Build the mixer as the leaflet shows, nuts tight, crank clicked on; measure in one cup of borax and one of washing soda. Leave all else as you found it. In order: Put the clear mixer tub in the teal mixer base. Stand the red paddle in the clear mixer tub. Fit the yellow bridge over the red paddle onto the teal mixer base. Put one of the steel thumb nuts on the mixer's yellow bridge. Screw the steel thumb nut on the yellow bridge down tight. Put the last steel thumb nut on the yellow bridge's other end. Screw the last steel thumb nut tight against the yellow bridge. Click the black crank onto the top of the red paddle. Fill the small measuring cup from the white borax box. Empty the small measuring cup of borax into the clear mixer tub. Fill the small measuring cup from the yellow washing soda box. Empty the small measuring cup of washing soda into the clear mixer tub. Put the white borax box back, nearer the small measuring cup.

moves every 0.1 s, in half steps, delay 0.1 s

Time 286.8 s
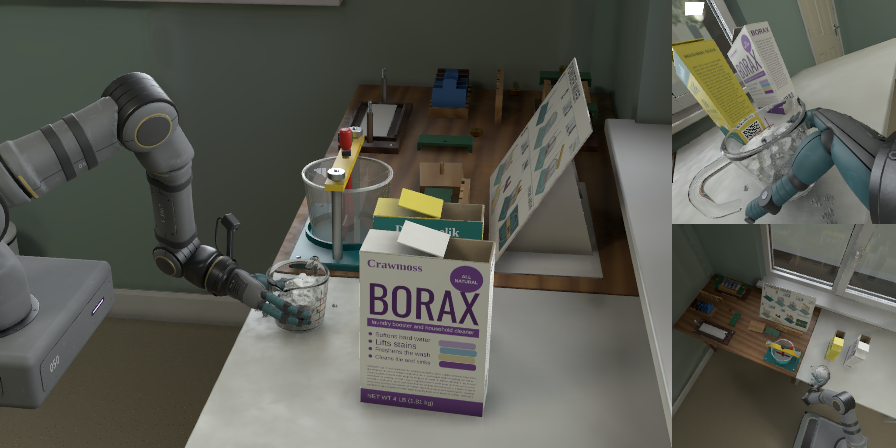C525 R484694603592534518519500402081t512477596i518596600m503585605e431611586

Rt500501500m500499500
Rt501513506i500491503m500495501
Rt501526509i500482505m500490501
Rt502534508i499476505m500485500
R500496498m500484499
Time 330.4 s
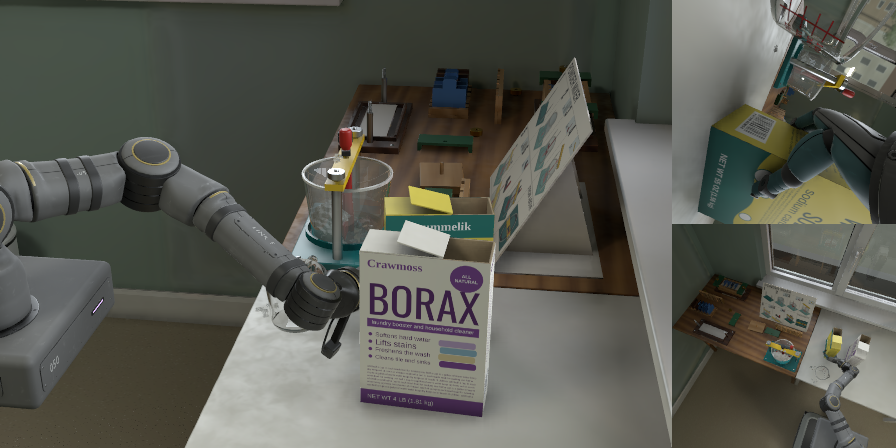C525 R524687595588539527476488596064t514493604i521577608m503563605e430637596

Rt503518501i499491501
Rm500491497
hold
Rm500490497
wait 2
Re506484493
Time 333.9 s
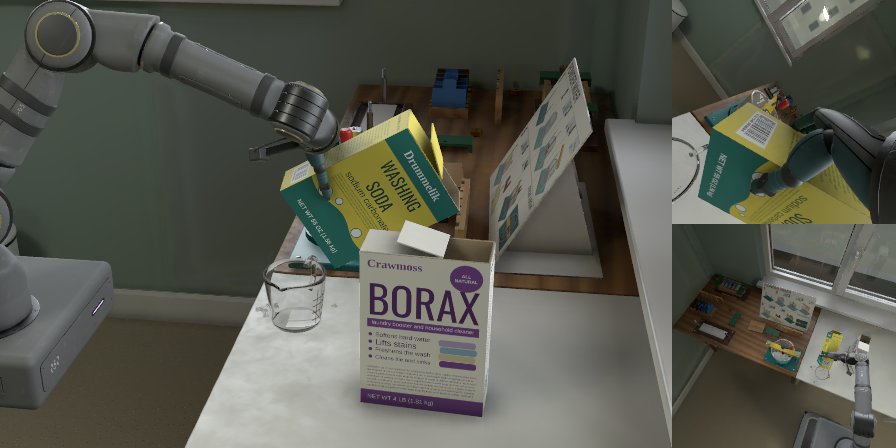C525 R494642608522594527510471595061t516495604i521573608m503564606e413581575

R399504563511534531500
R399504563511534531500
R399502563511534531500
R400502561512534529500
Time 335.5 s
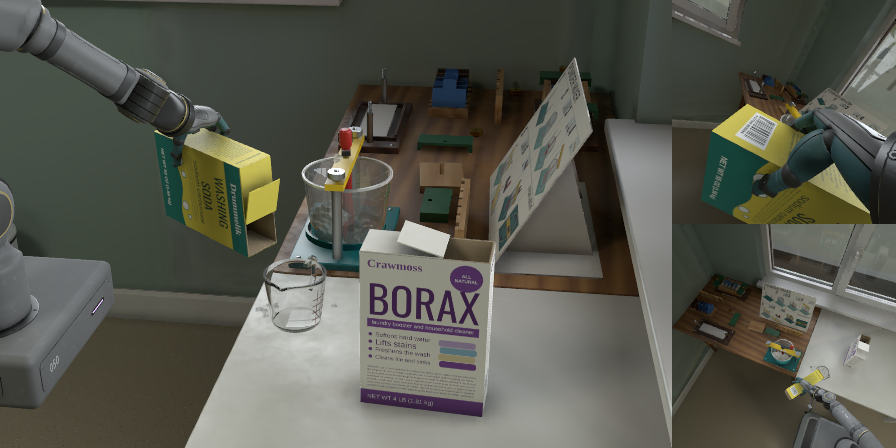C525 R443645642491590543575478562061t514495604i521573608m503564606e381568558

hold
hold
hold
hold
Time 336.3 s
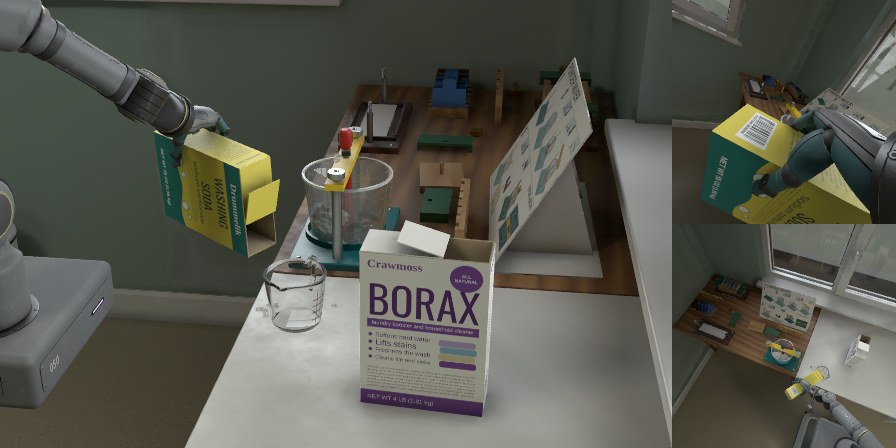C525 R443645642491590543575478562061t514495604i521573608m503564606e381568558

hold
hold
hold
hold
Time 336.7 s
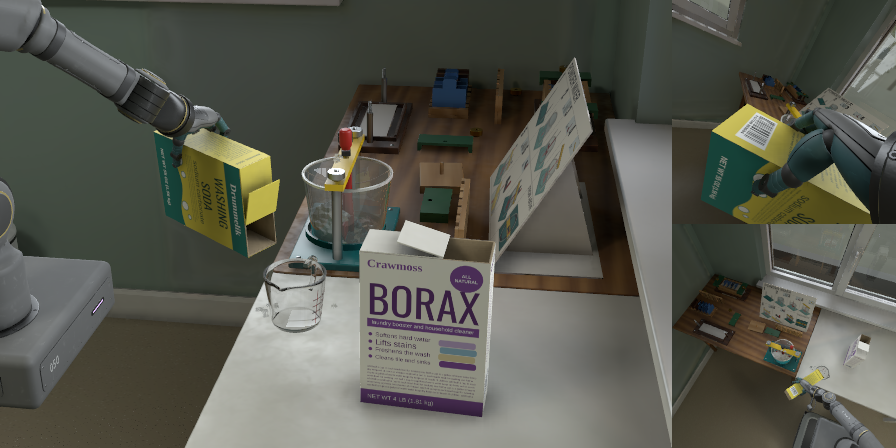C525 R443645642491590543575478562061t514495604i521573608m503564606e381568558

hold
hold
hold
hold
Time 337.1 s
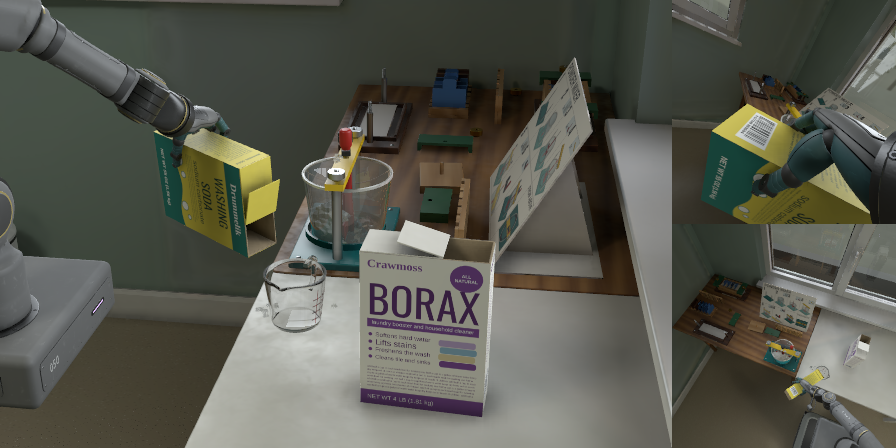C525 R443645642491590543575478562061t514495604i521573608m503564606e381568558

R528478476504498511500
R554460453503496521500
R578448428509496531500
R587450413516496537500
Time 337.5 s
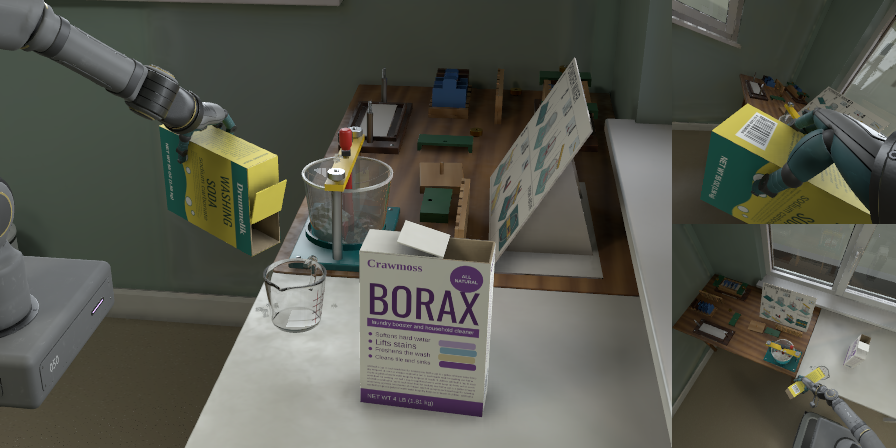C525 R449641637484588545576482563061t514495604i521573608m503564606e382568558

R586452413524498538500
R580456418530498538500
R561464438526500529500
hold
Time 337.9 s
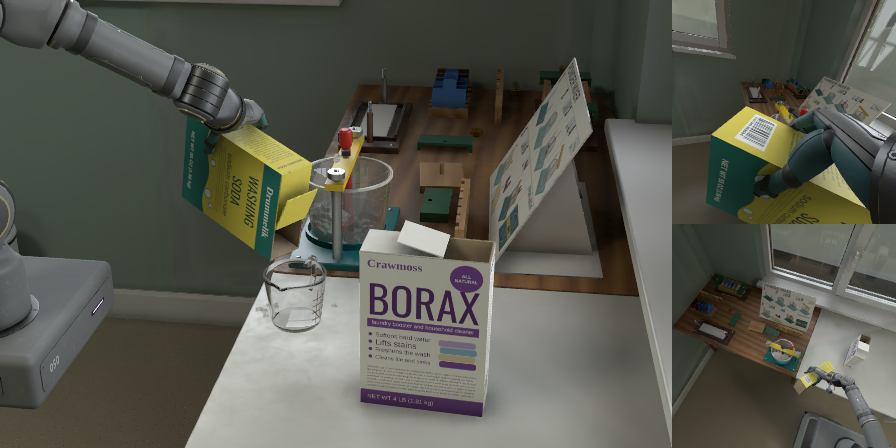C525 R461634625467577555578489562061t512495604i521573608m503564606e389569564

hold
R504494493503500503500
hold
hold
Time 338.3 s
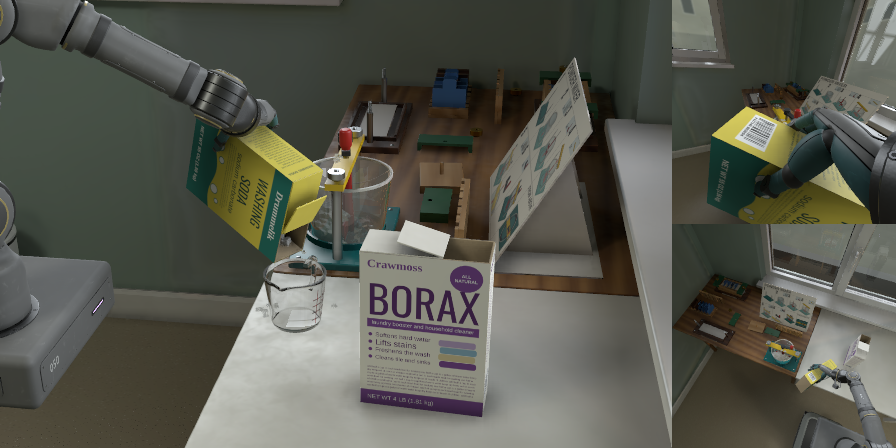C525 R462633623465574558578489561061t512495604i521573608m503564606e391569565

hold
hold
hold
hold
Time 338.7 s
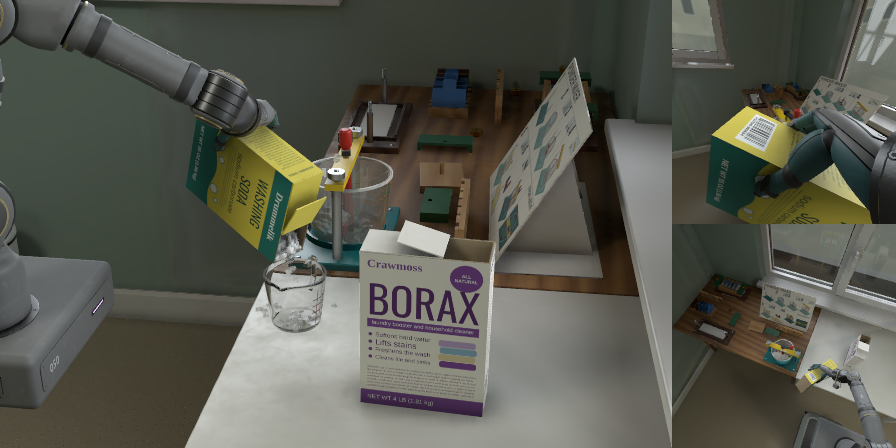C525 R462633623465573558578489561061t512495604i521573608m503564606e391569565

hold
hold
hold
hold
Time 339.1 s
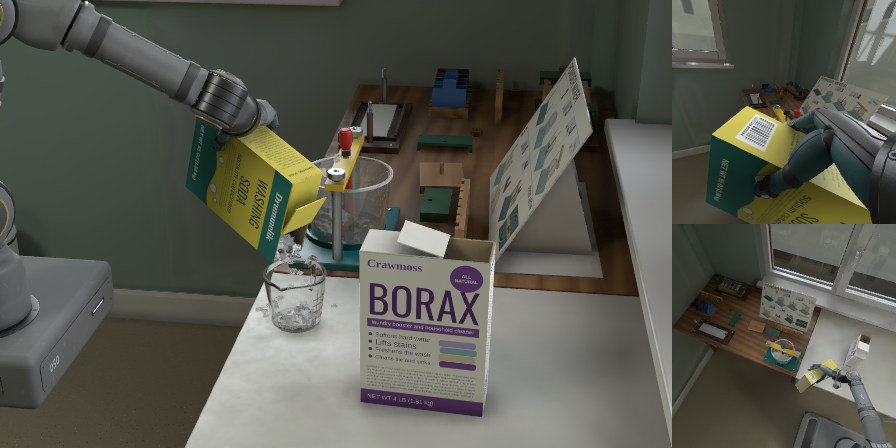C525 R462633623465573558578489561061t512495604i521573608m503564606e391569565

hold
hold
R485504513494500492500
R463516535482500481500
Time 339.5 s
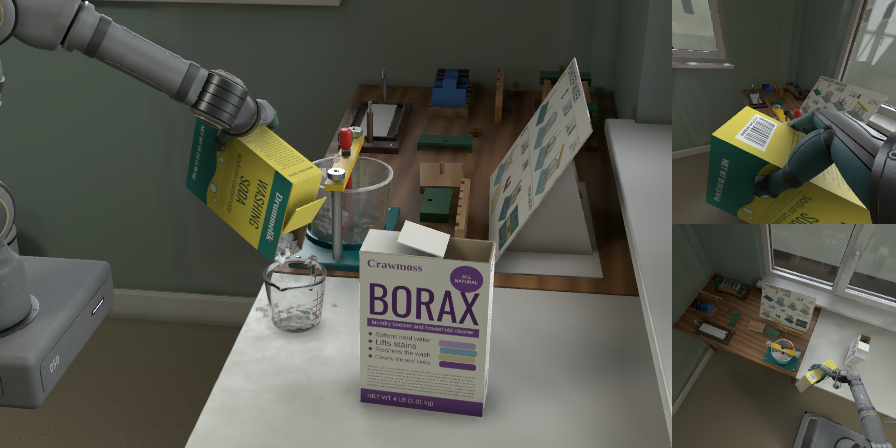C525 R462633623465574558578489561061t512495604i521573608m503564606e390569565

R438528558472500471500
R420538574467500466500
R415540577467500464500
R417542575467500466500
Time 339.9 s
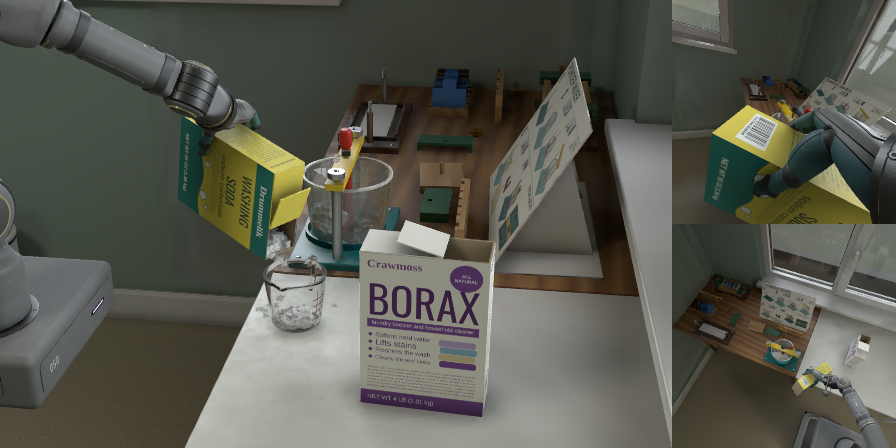C525 R452639633478586545576487563061t513495604i521573608m503564606e384568560

R433534559474500471500
R454522539482500480500
R477510519
hold
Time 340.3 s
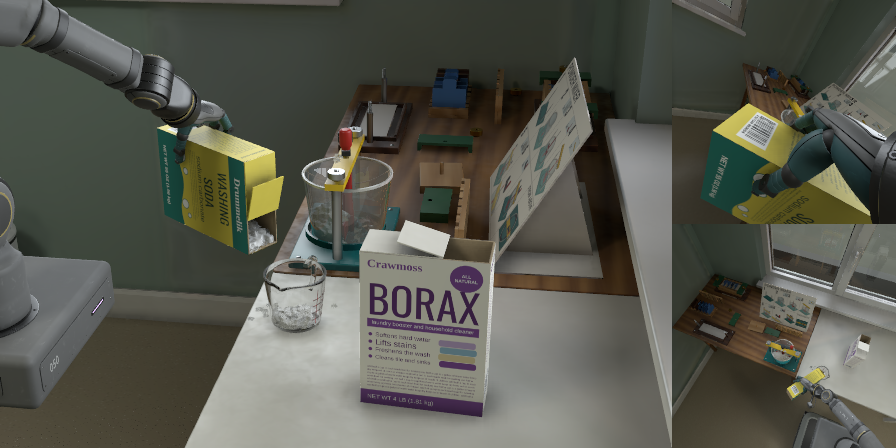C525 R444644641489593535574484565061t514495604i521573608m503564606e381568558

R498500502498498498500
hold
hold
hold
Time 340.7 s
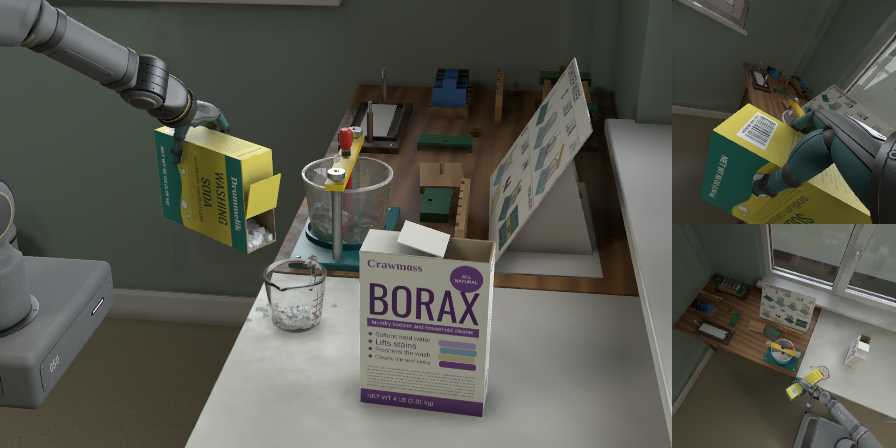C525 R443644642490594534574484566061t514495604i521573608m503564606e381568559

hold
hold
hold
hold
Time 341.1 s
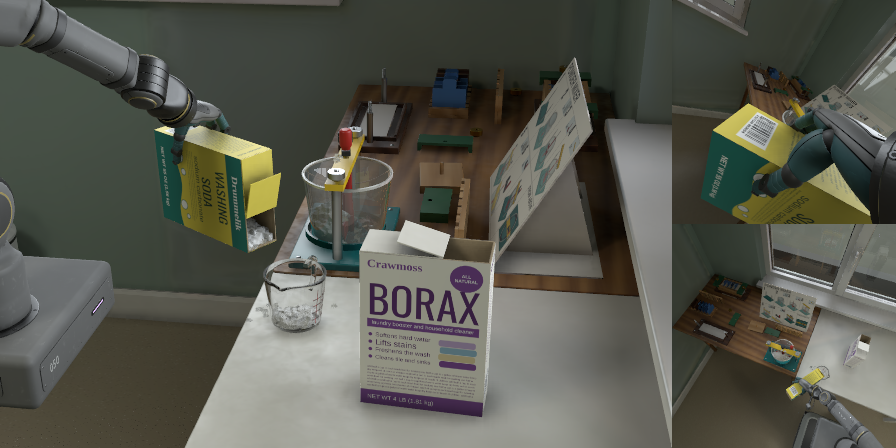C525 R443644642490593534574484566061t514495604i521573608m503564606e381568559

hold
hold
hold
hold
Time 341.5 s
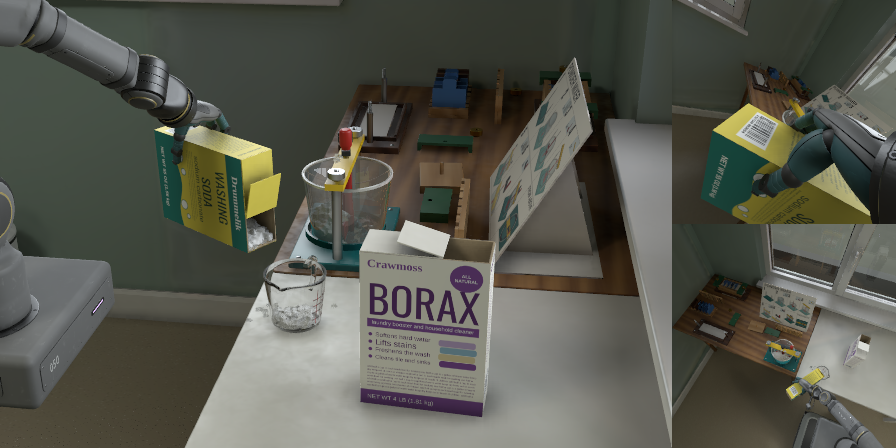C525 R443644642490593534574484566061t514495604i521573608m503564606e381568559

hold
R527482473508500510500
R553466448516500520500
R576456427524500528500
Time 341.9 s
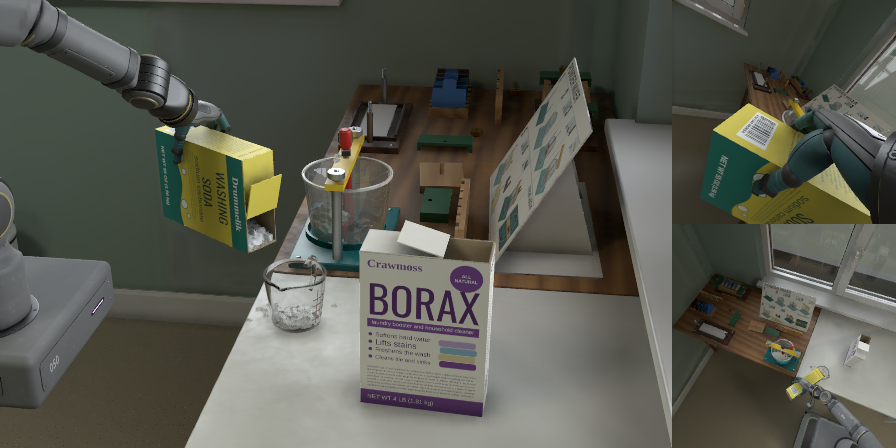C525 R444644640488593535574485565061t514495604i521573608m503564606e381568559

R584452419530498531500
R581456422532498532500
R576458427532500532500
R569460432532500532500e552514549
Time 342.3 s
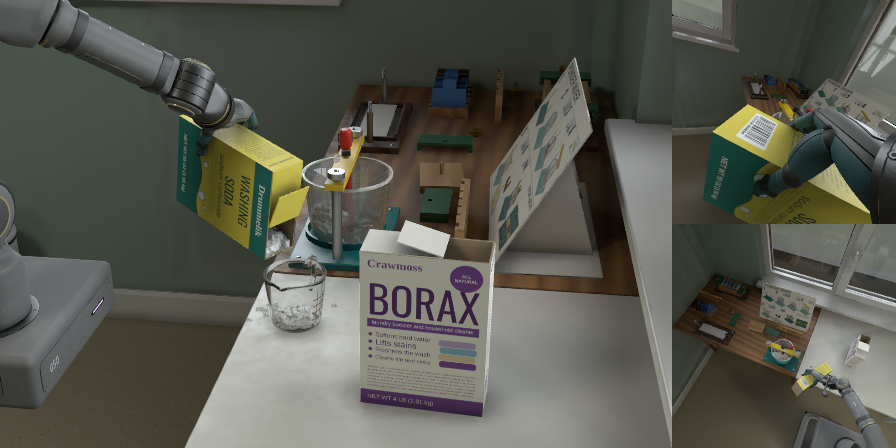C525 R456637629473583549576487564061t513495604i521573608m503564606e385568561

R561464438530500531500
R543474456523500524500
R524484475
hold
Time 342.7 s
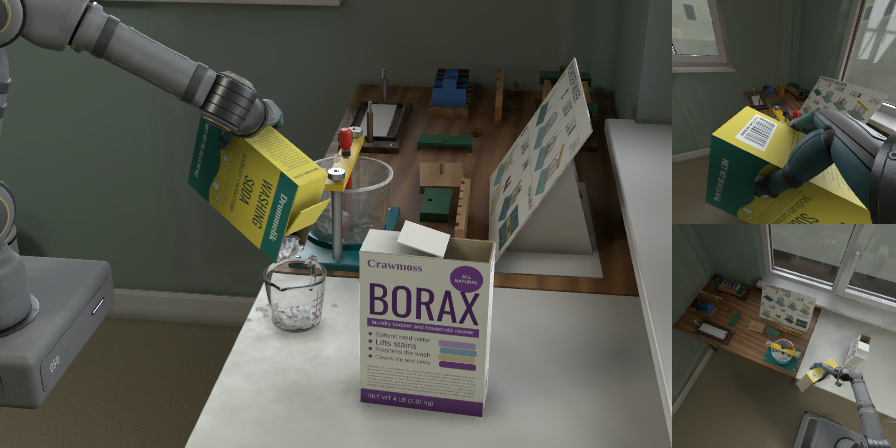C525 R465632621461569561578490562061t512495604i521573608m503564606e394571569

hold
hold
hold
hold
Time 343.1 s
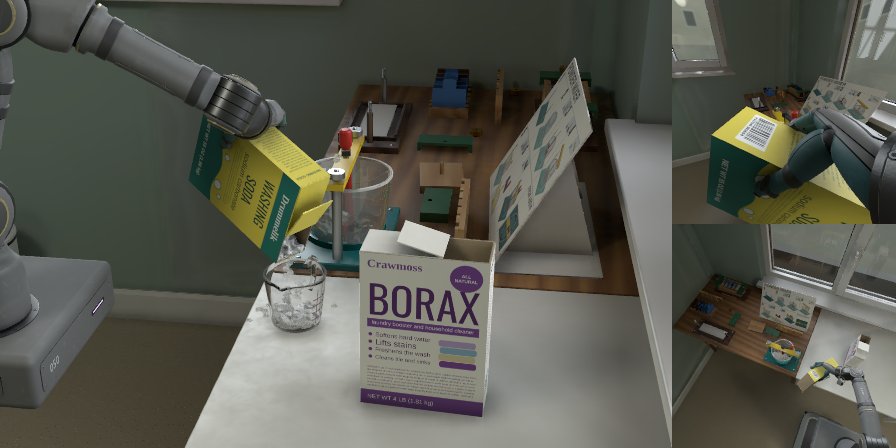C525 R465631621460568561578490562061t512495604i521573608m503564606e394571569

hold
hold
hold
hold
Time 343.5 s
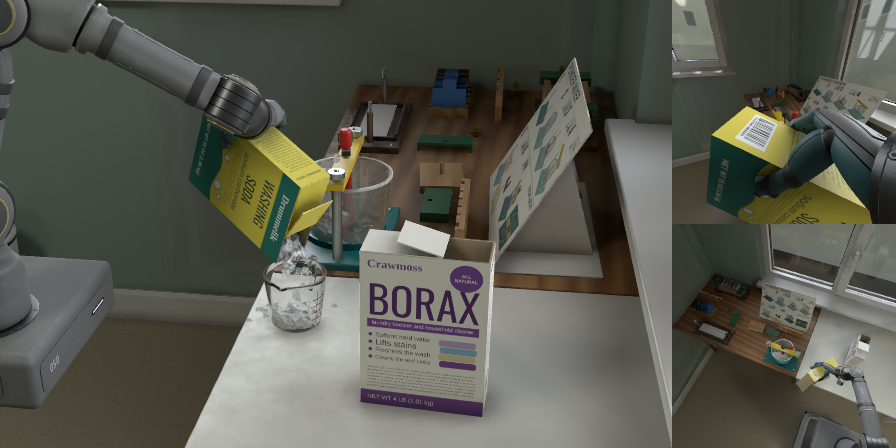C525 R465631621460569561578490562061t512495604i521573608m503564606e394571569

hold
hold
hold
hold
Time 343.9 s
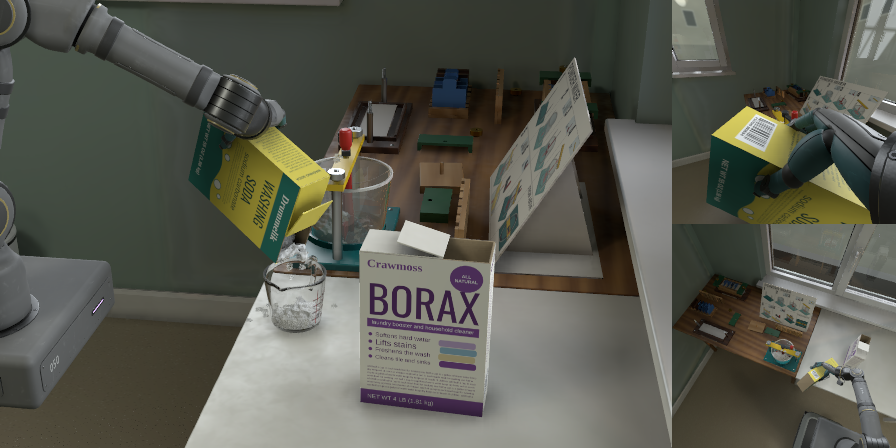C525 R465631621460569561578490562061t512495604i521573608m503564606e394571569

R498498500498500500500
R482506514490500490500
R464516533482500481500
R446524549474500471500
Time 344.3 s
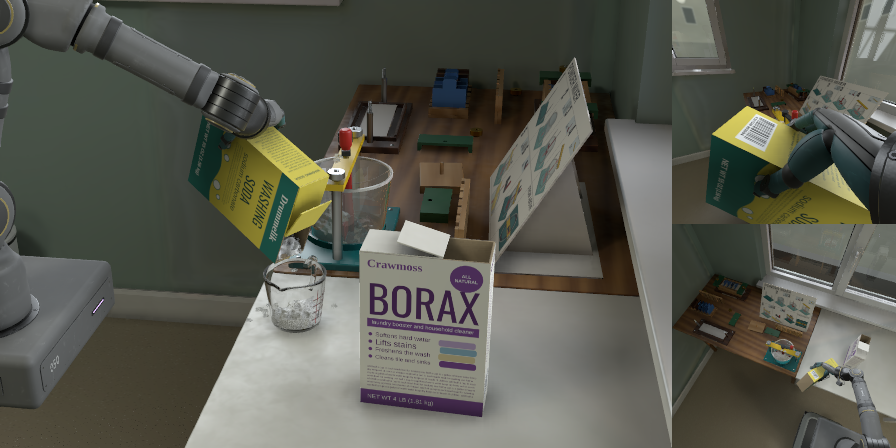C525 R464632622462571560578490562061t512495604i521573608m503564606e393571568

R433530559470500469500
R426534565467500466500
R422538570467498466500
R422538570469498466500
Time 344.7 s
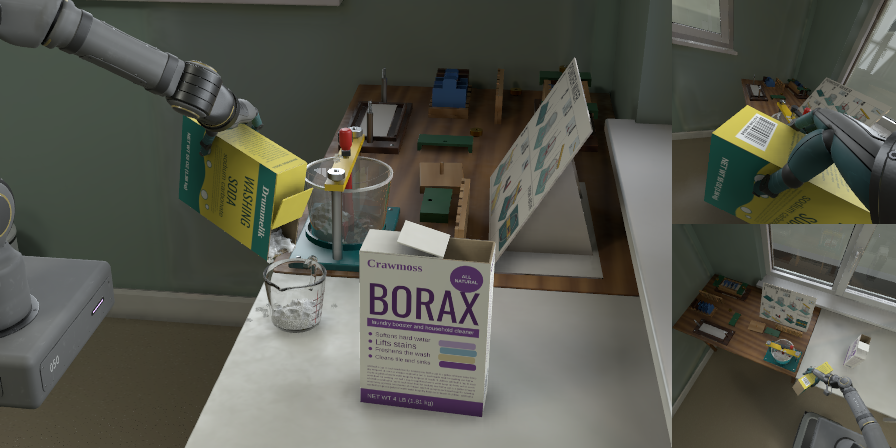C525 R455638631475584547576487564061t513495604i521573608m503564606e386568562

R430536566472500469500
R446526549479500477500
R466516531487500485500
R484506515
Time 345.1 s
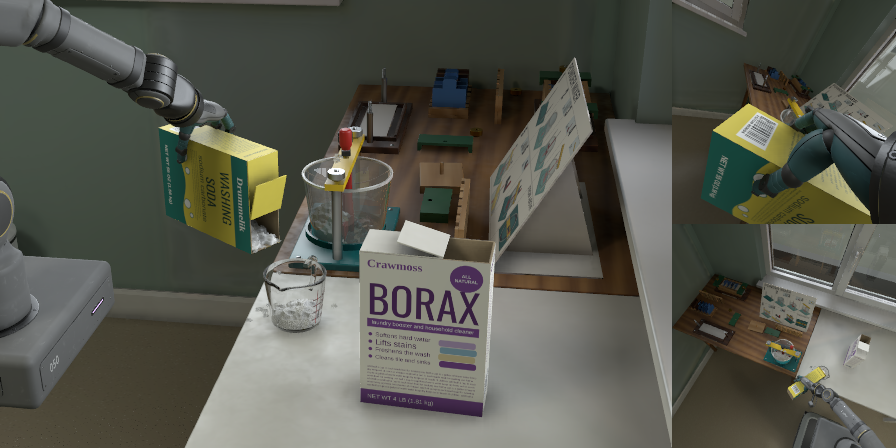C525 R444644641489594533574485566061t514495604i521573608m503564606e382568558

hold
R500500498498500498500
R501498496
hold
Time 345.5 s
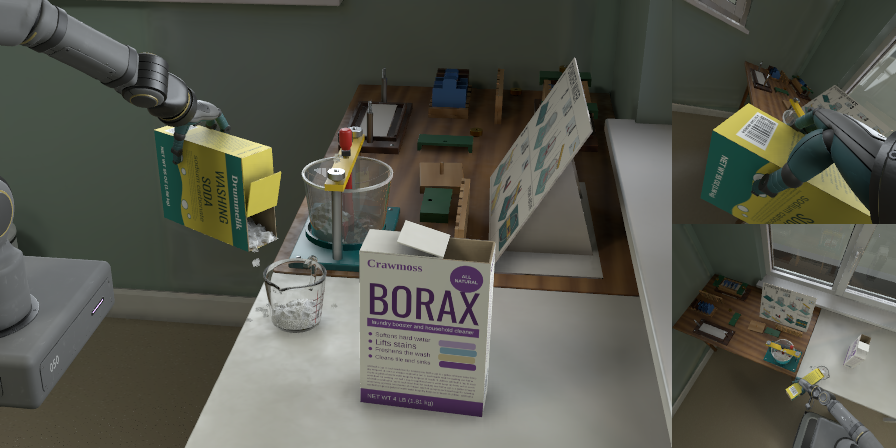C525 R443644642491594532573485566061t514495604i521573608m503564606e381568559

hold
hold
hold
hold
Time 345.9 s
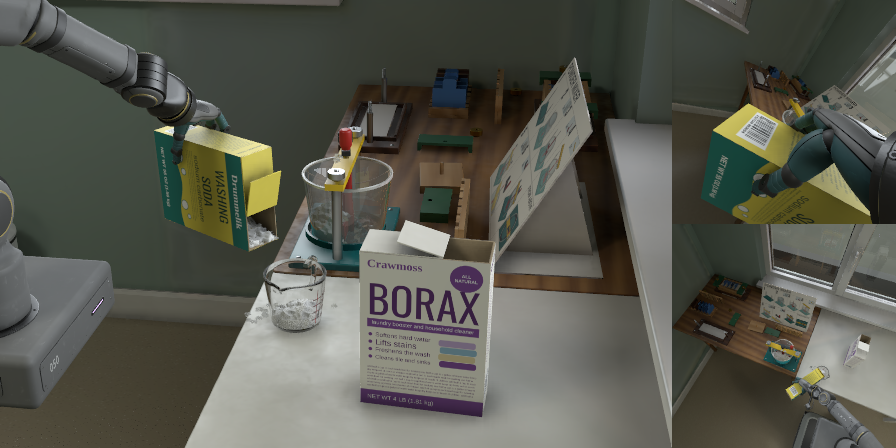C525 R443644641491594532573484566061t514495604i521573608m503564606e381568558

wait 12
R529484472509500512500
R555468447521500523500
R583454423531500534500
R592448412535500535500
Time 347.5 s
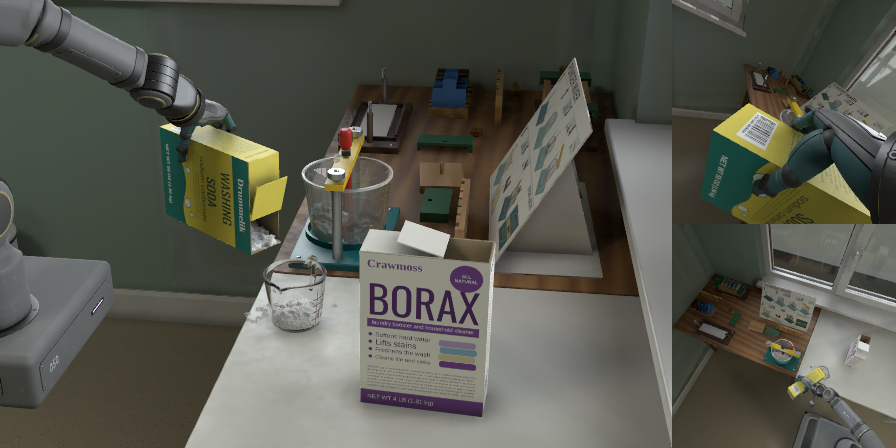C525 R449641636482590540575486565061t514495604i521573608m503564606e383568559

R589450416537500537500
R582454420537500537500
R574458427537500537500
R567462433535500535500
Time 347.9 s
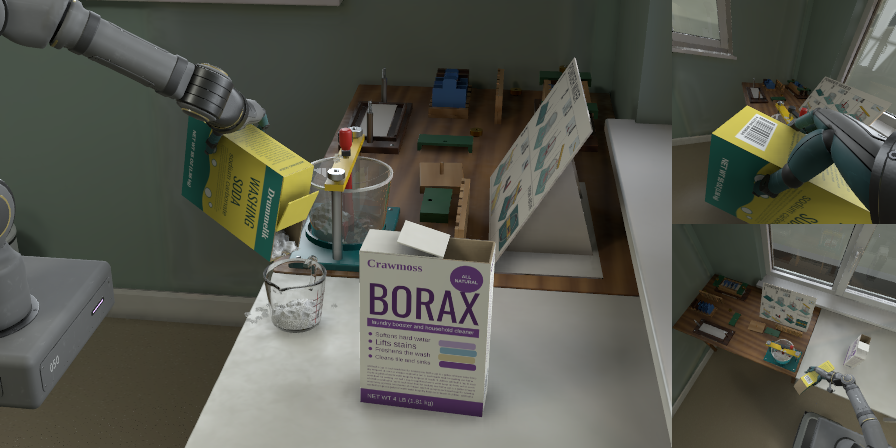C525 R461634624465576556577489563061t513495604i521573608m503564606e390569566

R548472451527500527500
R528484469
hold
hold
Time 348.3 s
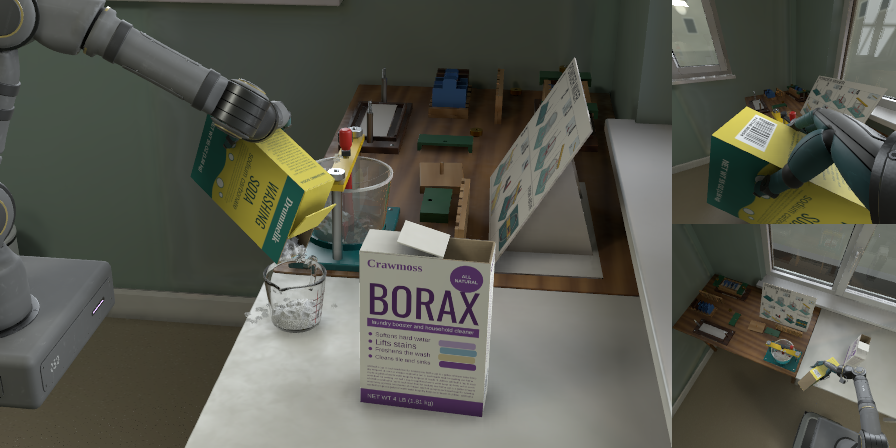C525 R467630619458565564578491561061t512495604i521573608m503564606e396572570

hold
hold
hold
hold
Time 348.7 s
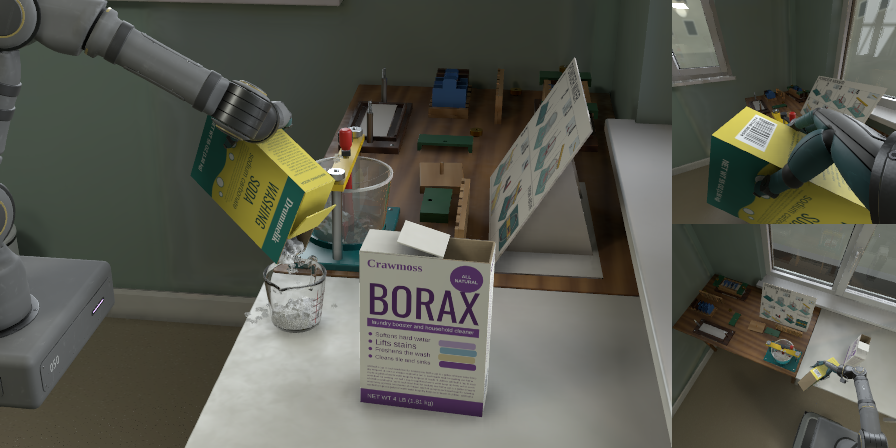C525 R467630619458564564578491561061t512495604i521573608m503564606e397572570

hold
hold
hold
hold
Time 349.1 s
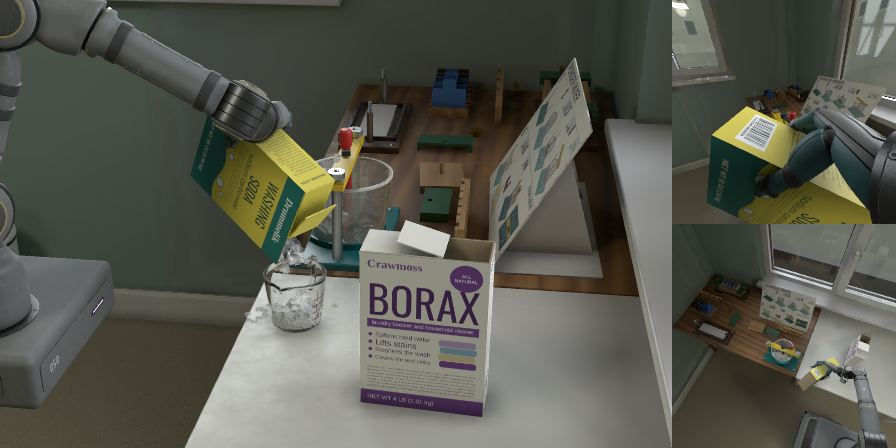C525 R467630619458564564578491561061t512495604i521573608m503564606e397572570

hold
hold
hold
R496498501500500500500
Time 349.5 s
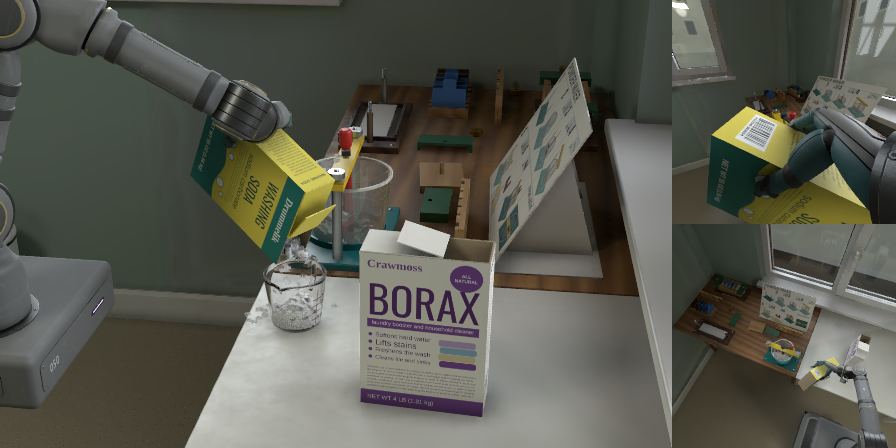C525 R467630619458564564578491561061t512495604i521573608m503564606e397572570

R480508518490500490500
R459518536480500479500
R443526553470500469500
R430530562465500463500
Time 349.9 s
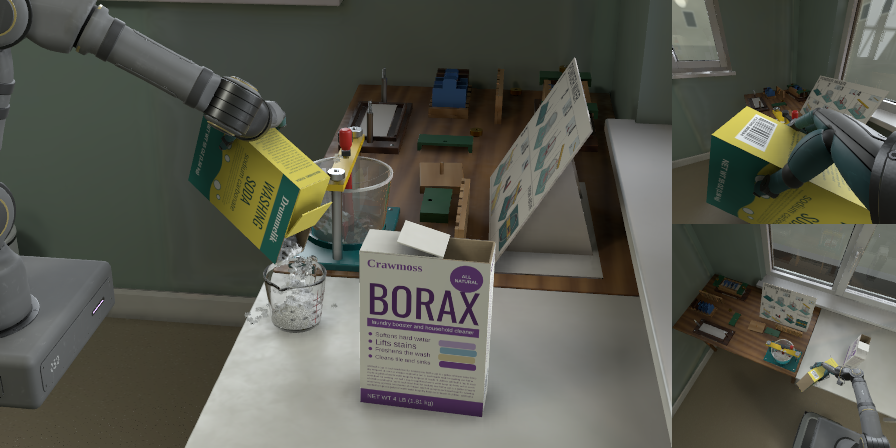C525 R464632622462570560578490562061t512495604i521573608m503564606e394571569

R422534570463500463500
R415538577463500463500
R415542577465500463500
R422540572469500466500
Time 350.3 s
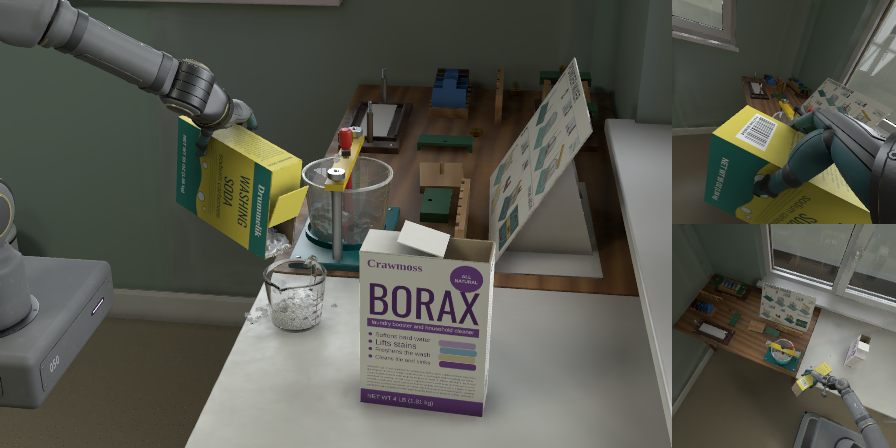C525 R451640634479588543575487564061t513495604i521573608m503564606e383568559

R440530554478500472500
R463518535486500482500
R482508516
hold
